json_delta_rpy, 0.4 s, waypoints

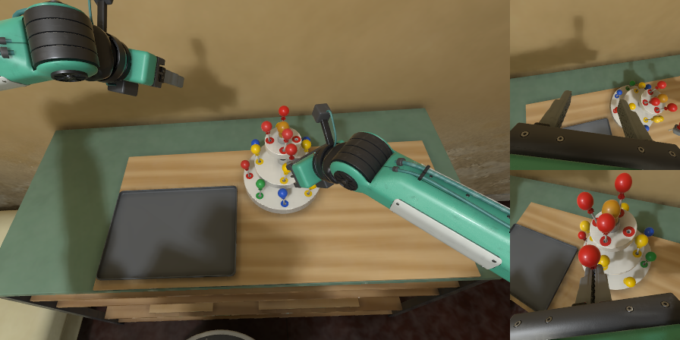R 604 -90 235, 36 55 -75, 79 -61 -7, 2. L 617 188 406, 65 -1 -76, -2 -100 0, 70. Base. Camera 246 -153 763, 51 22 -83, 31 -95 -7

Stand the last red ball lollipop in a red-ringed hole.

{"right": {"position": {"x": 81.4, "y": -5.1, "z": 12.4}, "rotation": {"roll": 11.1, "pitch": -8.9, "yaw": 5.6}, "grip": 0.00}, "left": {"position": {"x": 0.3, "y": -0.1, "z": -0.3}, "rotation": {"roll": -0.1, "pitch": 0.0, "yaw": 0.0}}, "base": {"forward": -0.2, "left": 0.0, "turn_left": 0.0}}
